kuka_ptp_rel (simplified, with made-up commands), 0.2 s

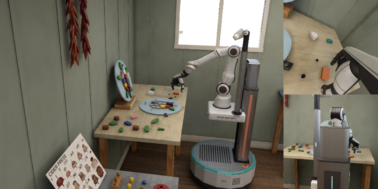R joints 10 -15 136 -40 33 40, 492 -115 58, 0 0 -100, 82 -57 0, 57, tips 21 13 176, 21 120 178, 9 62 105, -14 57 94, -30 55 85. Torso joints 377. Base. Camera 314 2678 1032, 18 -92 -35, -98 -19 1

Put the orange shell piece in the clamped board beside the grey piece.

PTP_REL {A1 0.33, A2 1.27, A3 -0.25, A4 -0.42, A5 -1.18, A6 0.95}
GRIP(49.2)
SET_thumb({thumb_x -0.1, thumb_y 5.9, thumb_z 0.0})
SET_index({index_x 0.0, index_y -5.2, index_z 0.0})
